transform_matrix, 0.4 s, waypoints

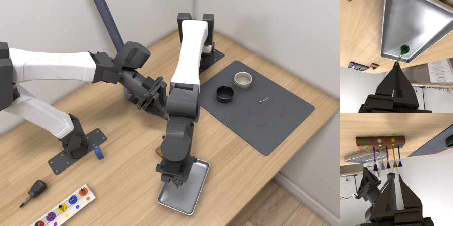R 231 -36 116, 83 28 -48, -32 95 -1, 14. L 395 -139 65, 30 -47 -83, 84 54 0, 2. Camera 630 -301 761, -49 35 -80, 65 75 -8
right matrix: -0.449 -0.324 0.833 0.231 -0.165 0.946 0.279 -0.036 -0.878 -0.012 -0.478 0.116; gripper: 0.014
left matrix: -0.450 0.840 0.302 0.395 0.697 0.542 -0.470 -0.139 -0.558 -0.001 -0.830 0.065; gripper: 0.002

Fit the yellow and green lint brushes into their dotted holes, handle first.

right matrix: -0.444 -0.336 0.831 0.227 -0.178 0.942 0.285 -0.037 -0.878 -0.022 -0.478 0.118; gripper: 0.024
left matrix: -0.467 0.835 0.291 0.392 0.691 0.550 -0.469 -0.139 -0.551 -0.018 -0.834 0.068; gripper: 0.000
